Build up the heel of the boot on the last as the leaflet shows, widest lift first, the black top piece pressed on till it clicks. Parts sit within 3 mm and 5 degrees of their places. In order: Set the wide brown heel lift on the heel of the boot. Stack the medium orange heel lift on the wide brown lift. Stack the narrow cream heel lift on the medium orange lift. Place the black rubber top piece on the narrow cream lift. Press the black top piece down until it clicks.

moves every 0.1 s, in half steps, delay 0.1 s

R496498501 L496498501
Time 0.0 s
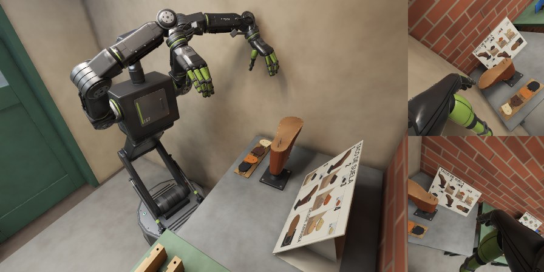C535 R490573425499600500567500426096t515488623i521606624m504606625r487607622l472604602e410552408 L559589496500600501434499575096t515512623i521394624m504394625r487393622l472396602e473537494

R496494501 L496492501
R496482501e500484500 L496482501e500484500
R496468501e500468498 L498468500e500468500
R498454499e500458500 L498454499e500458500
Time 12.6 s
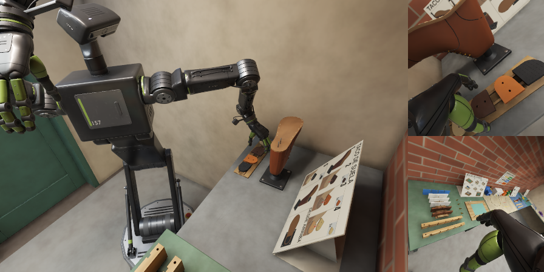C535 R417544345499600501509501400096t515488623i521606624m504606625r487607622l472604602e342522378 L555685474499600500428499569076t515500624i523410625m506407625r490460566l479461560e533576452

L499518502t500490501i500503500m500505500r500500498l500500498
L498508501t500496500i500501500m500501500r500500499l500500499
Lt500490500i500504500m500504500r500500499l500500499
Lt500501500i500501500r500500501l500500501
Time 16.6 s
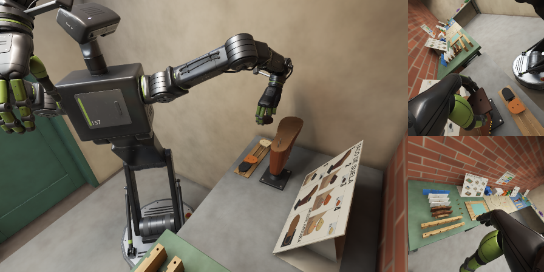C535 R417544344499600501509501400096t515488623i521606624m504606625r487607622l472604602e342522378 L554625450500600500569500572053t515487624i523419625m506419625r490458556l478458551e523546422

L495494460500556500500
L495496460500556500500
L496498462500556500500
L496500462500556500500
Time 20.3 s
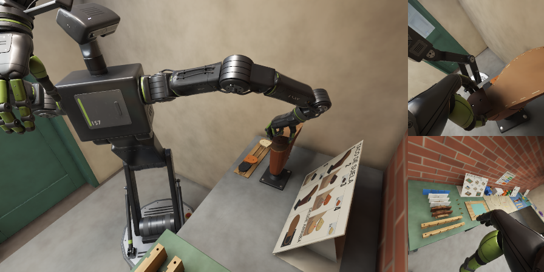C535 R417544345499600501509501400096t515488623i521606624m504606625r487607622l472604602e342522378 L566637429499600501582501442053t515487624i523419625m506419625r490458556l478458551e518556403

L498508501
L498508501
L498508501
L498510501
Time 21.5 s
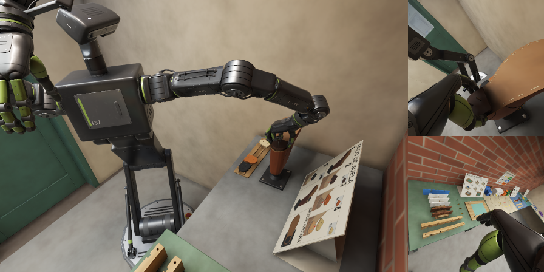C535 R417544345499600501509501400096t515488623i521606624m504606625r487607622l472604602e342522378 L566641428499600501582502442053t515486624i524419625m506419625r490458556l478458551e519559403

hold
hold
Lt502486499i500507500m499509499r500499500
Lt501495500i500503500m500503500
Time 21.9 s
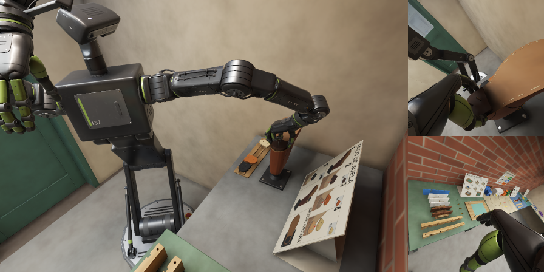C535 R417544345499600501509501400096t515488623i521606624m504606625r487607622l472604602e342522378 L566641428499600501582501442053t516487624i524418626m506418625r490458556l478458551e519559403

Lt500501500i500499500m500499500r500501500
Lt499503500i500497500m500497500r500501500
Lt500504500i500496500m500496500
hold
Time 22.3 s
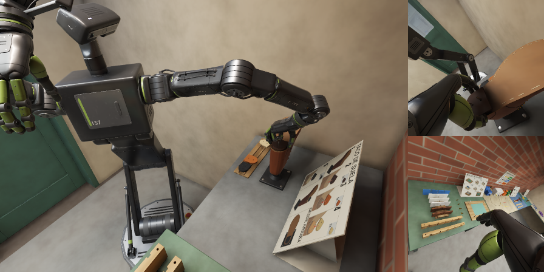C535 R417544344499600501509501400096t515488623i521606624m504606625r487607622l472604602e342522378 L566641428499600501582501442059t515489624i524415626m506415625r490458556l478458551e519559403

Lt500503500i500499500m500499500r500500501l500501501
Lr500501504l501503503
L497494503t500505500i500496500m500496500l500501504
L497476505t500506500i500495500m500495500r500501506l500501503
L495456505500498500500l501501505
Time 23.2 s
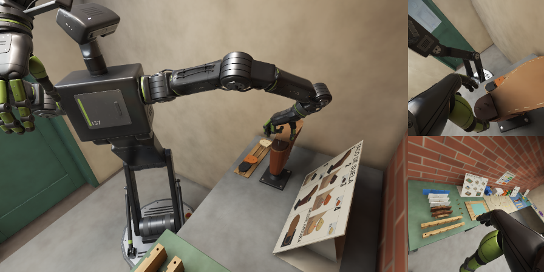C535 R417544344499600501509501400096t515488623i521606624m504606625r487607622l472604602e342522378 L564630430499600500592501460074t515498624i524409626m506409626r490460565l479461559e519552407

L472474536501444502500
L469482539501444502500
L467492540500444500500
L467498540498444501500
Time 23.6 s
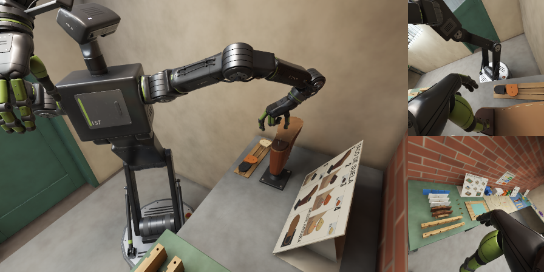C535 R417544345499600501509501400096t515488623i521606624m504606625r487607622l472604602e342522378 L559626438499600500600501501074t515498624i524409626m506409626r490460566l479461559e520548412

L470506541498444501500
L470512541501444502500
L471518539501444502500
L472524534500444500500
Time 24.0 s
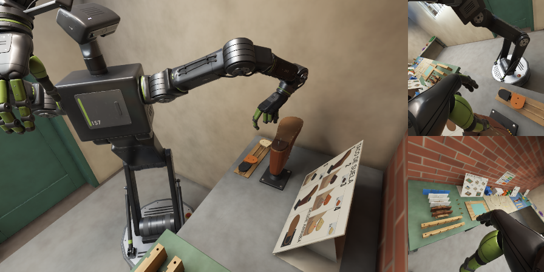C535 R417544345499600501509501400096t515488623i521606624m504606625r487607622l472604602e342522378 L553628446499600499590501543074t515498624i524409626m506409626r490460566l479461559e522548417

L475528531500444500500
L477532529500444500500
L480536524500444500500
L481540522501444502500
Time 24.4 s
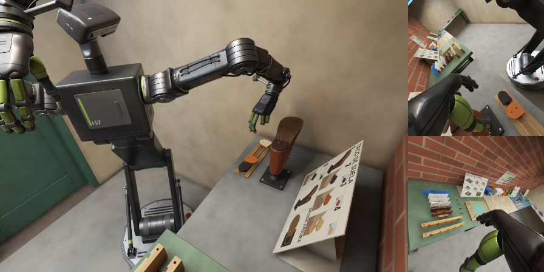C535 R417544345499600501509501400096t515488623i521606624m504606625r487607622l472604602e342522378 L548635452500600499565501576074t515498624i524409626m506409626r490460566l479461559e525550422

L484542519501444502500
L486542516500444500500
L489542513500444500500
L491544513500446500500
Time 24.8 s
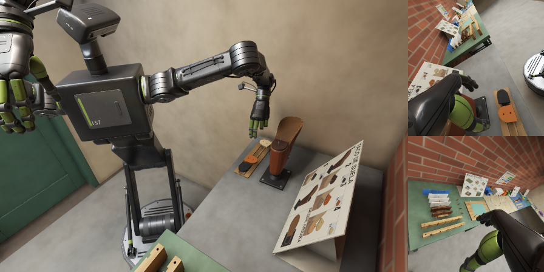C535 R417544345499600501509501400096t515488623i521606624m504606625r487607622l472604602e342522378 L545645456499600499527501596074t515498624i524409626m506409626r490460566l479461559e528553428

L490546511500444500500
L490546509500444500500
L493544506500444500500
L493546504500446500500
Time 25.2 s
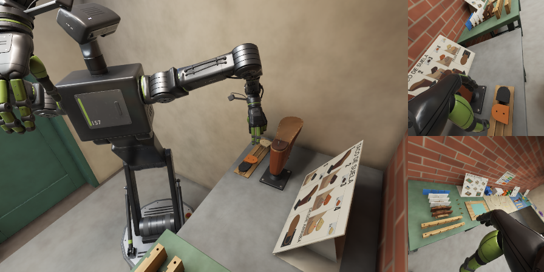C535 R417544345499600501509501400096t515488623i521606624m504606625r487607622l472604602e342522378 L544655458500600499485501599074t515498624i524409626m506409626r490460566l479461559e530557433

L495546503500446500500
L495546503500444500500
L497546503500444500500
L496544501500446500500
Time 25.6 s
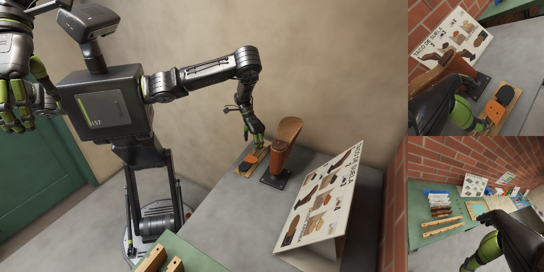C535 R417544345499600501509501400096t515488623i521606624m504606625r487607622l472604602e342522378 L543666459500600499446501584074t515498624i524409626m506409626r490460566l479461559e531560437

L496538501502452501500
L496532501502462501500
L496526501500478500500
L498522501
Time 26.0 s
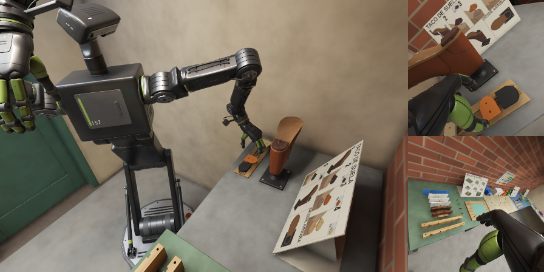C535 R417544345499600501509501400096t515488623i521606624m504606625r487607622l472604602e342522378 L542675459499600500422500563074t515498624i524409626m506409626r490460566l479461559e532563440

L500512500499498498500
hold
hold
hold
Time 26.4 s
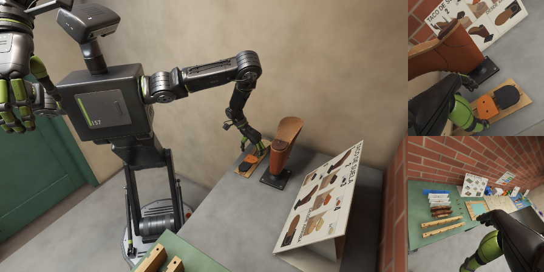C535 R417544345499600501509501400096t515488623i521606624m504606625r487607622l472604602e342522378 L543677459500600499421501561074t515498624i524409626m506409626r490460566l479461559e532565441

L501514502502502499500
L505532503
L503542503500502500500
L501538502500502500500t500499500
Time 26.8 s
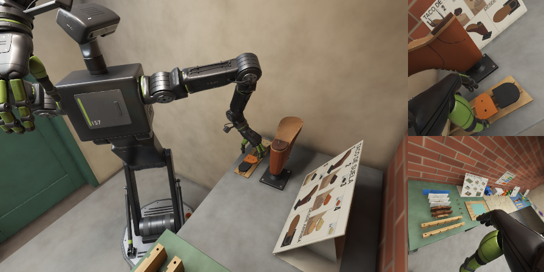C535 R417544345499600501509501400096t515488623i521606624m504606625r487607622l472604602e342522378 L543683459500600500421500562074t515498624i524409626m506409626r490460566l479461559e533569445

L498530501t500494500i499502500m500503499
L498518501t500499500i500499500m500500499
L498508501i500501500m500501500
Lm500499501
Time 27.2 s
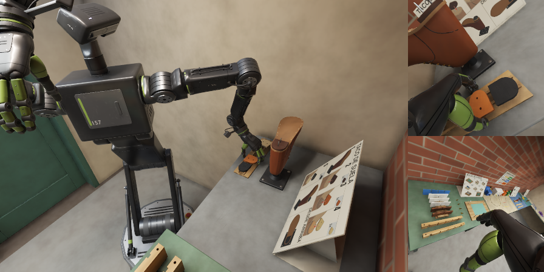C535 R417544345499600501509501400096t515488623i521606624m504606625r487607622l472604602e342522378 L543688459500600500422500562071t515496624i524409626m506410625r490460566l479461559e533573447

hold
Lt500495500i500504500m500505500
Lt500495500i500504500m500505500
Li500504500m500505500
Lt500496500i500504500m500505500
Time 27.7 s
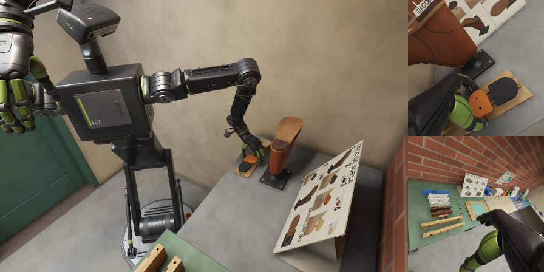C535 R417544345499600501509501400096t515488623i521606624m504606625r487607622l472604602e342522378 L543688459500600500422500562063t515492624i524414626m506414625r490460566l479461559e533573447

Lt500496500i500504500m500505500
Lt500496500i500505500m500505500
Lt500501500i500505500m500500499
Lt500494500i500502500m500503499
Lt500486499i499504500m500505499r500500497l500500498
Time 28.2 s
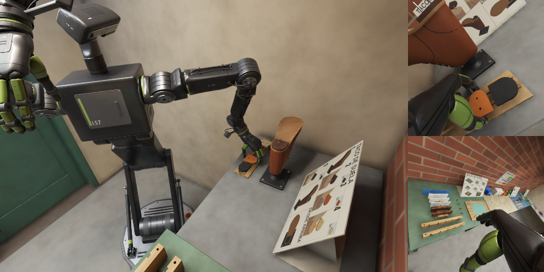C535 R417544345499600501509501400096t515488623i521606624m504606625r487607622l472604602e342522378 L543688459500600500422500562059t515492624i524418626m506418625r490460566l479461559e533573447

Lt501480498i499506499m500508499l501500497
Li499507499r500500497
Lt501482498i499510499m500511498r500500497l501499497
hold
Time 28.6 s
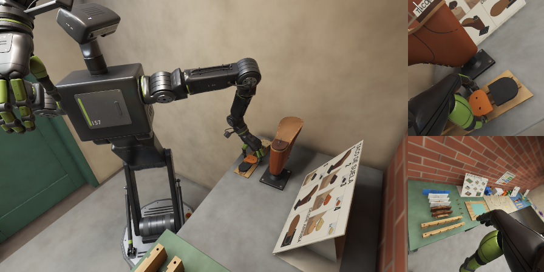C535 R417544345499600501509501400096t515488623i521606624m504606625r487607622l472604602e342522378 L543688459500600500422500562056t515489624i524418625m506418625r491460562l479461557e533573447

Lr500500497l500500498
Li499509499m500510498r500500497l500500498
L498494501
L498476501r499499498l500499498
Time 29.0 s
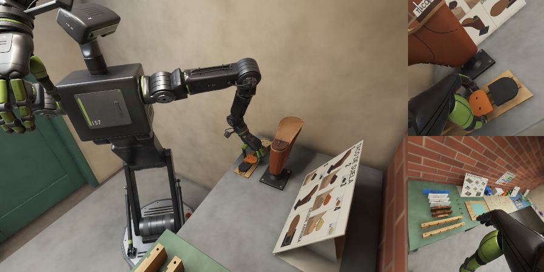C535 R417544345499600501509501400096t515488623i521606624m504606625r487607622l472604602e342522378 L543688459500600500422500562056t515489624i524418625m506418625r491460558l479460553e533572447

L498452501500504500500
L498426501500518500500
L498408501500534500500r500499499l500499499
L499398498500542500500
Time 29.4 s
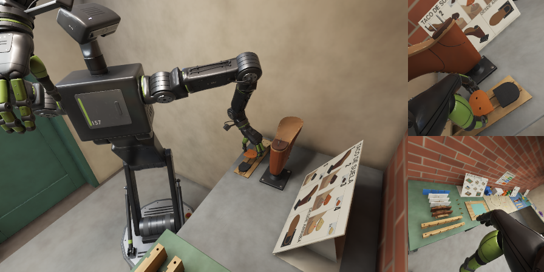C535 R417544345499600501509501400096t515488623i521606624m504606625r487607622l472604602e342522378 L544674459500600500431500572056t515489624i524418625m506418625r490459557l478459552e532563440

L501398496500546500500
L502398493500546500500r500498499
L506398492500546500500
L509398487498546501500
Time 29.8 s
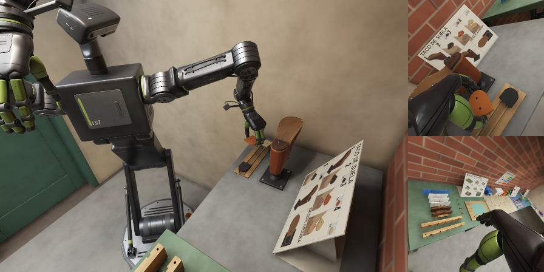C535 R417544345499600501509501400096t515488623i521606624m504606625r487607622l472604602e342522378 L545652457500600501459500591056t515489624i524418625m506418625r490457556l478458551e527552429

L510400483498546501500
L516404473500546500500
L523410463500546500500
L532424448500546500500
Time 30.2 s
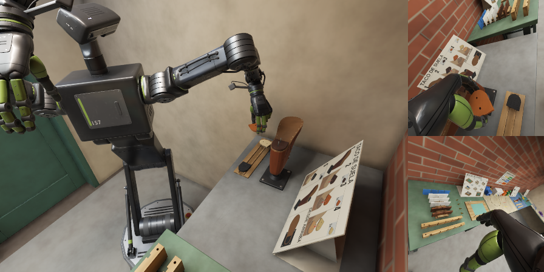C535 R417544345499600501509501400096t515488623i521606624m504606625r487607622l472604602e342522378 L549631451500600501492499600056t515489624i524418625m506418625r490457556l478458551e521544420

L541442435500546500500
L548466423498546501500
L551488418498546501500
L551504418499546498500
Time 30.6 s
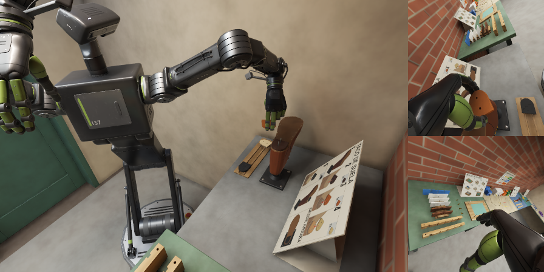C535 R417544344499600501509501400096t515488623i521606624m504606625r487607622l472604602e342522378 L559624435499600501526500596056t515489624i524418625m506418625r490457556l478458551e519543415

L549512419499544498500
L540514431498536499500
L530512449498528499500
L520508466498520499500
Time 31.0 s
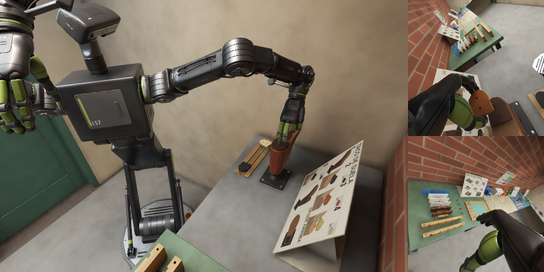C535 R417544344499600501509501400096t515488623i521606624m504606625r487607622l472604602e342522378 L568627419500600501552500585056t515489624i524418625m506418625r490457556l478458551e521549414

L513504478499514498500
L506500490
hold
hold
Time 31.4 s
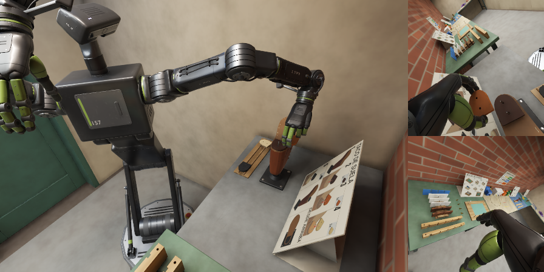C535 R417544345499600501509501400096t515488623i521606624m504606625r487607622l472604602e342522378 L571628416500600501558499582056t515489624i524418625m506418625r490457556l478458551e522551414

L496496501
L495496503498500501500
L492500515
L485504529
L480506541
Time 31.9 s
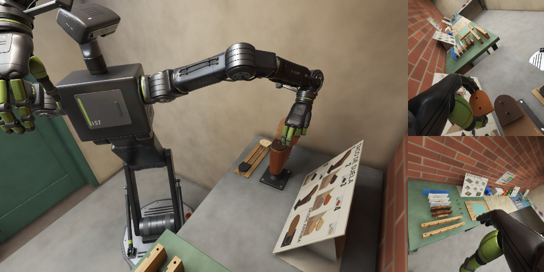C535 R417544344499600501509501400096t515488623i521606624m504606625r487607622l472604602e342522378 L569629419500600500558500582056t515489624i524418625m506418625r490457556l478458551e522551415

L479506545499502498500
L481510538
L485514529
L490516517
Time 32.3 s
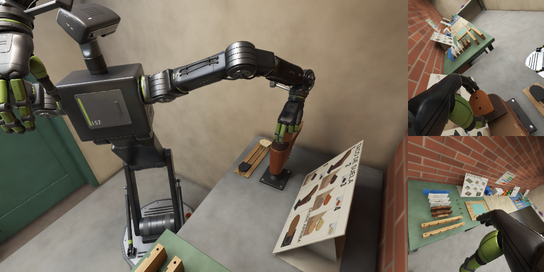C535 R417544345499600501509501400096t515488623i521606624m504606625r487607622l472604602e342522378 L566631426501600499558500581056t515489624i524418625m506418625r490457556l478458551e523551416

L494514508
L497506503
hold
hold
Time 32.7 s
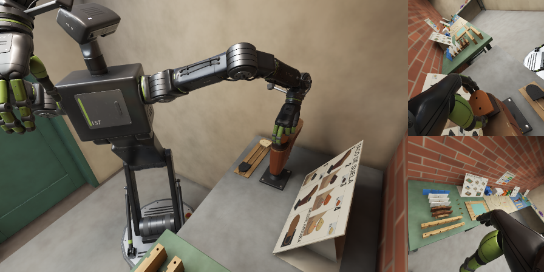C535 R417544344499600501509501400096t515488623i521606624m504606625r487607622l472604602e342522378 L565634427500600500558500581056t515489624i524418625m506418625r490457556l478458551e523552417

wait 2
L499500502
L499504502498500501500
L499508502
L498508501
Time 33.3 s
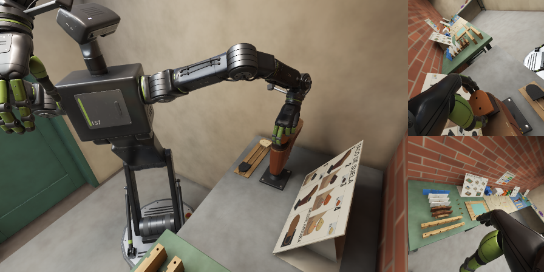C535 R417544344499600501509501400096t515488623i521606624m504606625r487607622l472604602e342522378 L565635428500600499558501581056t515489624i524418625m506418625r490457556l478458551e524552417

L496508501
L497508503
L499508502
L498508501
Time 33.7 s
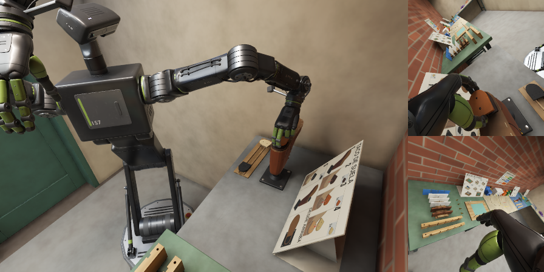C535 R417544344499600501509501400096t515488623i521606624m504606625r487607622l472604602e342522378 L565637428500600499558501581056t515489624i524418625m506418625r490457556l478458551e525553418

L498508501
L498508501
L498508501
L498508501
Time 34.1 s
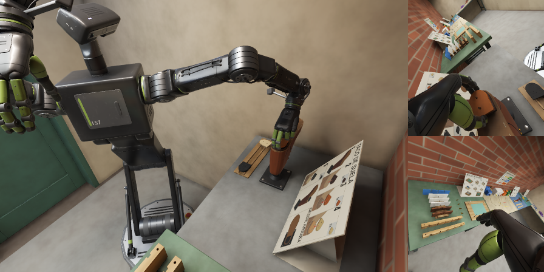C535 R417544345499600501509501400096t515488623i521606624m504606625r487607622l472604602e342522378 L565640427500600499558501581056t515489624i524418625m506418625r490457556l478458551e525555418

L499508502
L499508502
L499498502
L499496502
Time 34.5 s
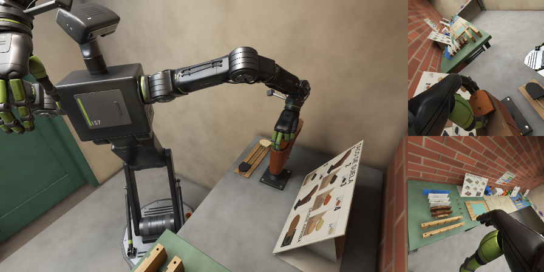C535 R416544345499600501509501400096t515488623i521606624m504606625r487607622l472604602e342522378 L565640427500600499558501581056t515489624i524418625m506419625r490457556l478458551e525555418

hold
hold
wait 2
Lt501483499i499508500m500509499
Lt500492500i500503500m500504500
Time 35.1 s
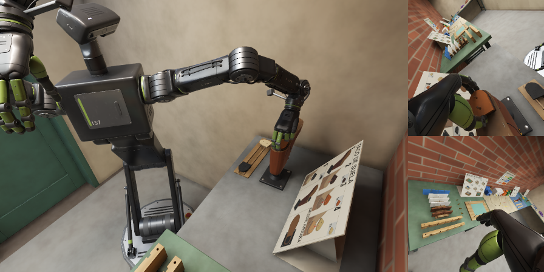C535 R417544345499600501509501400096t515488623i521606624m504606625r487607622l472604602e342522378 L565640427500600499558501581056t515489624i524418625m506419625r490457556l478458551e525555418

Lt500501500i500499500m500499500
Lt500503500i500498500m500498500
Lt500504500i500496500m500496500
Lt500504500i500495500m500495500r500501502l500501502
Lr500502506l500501503
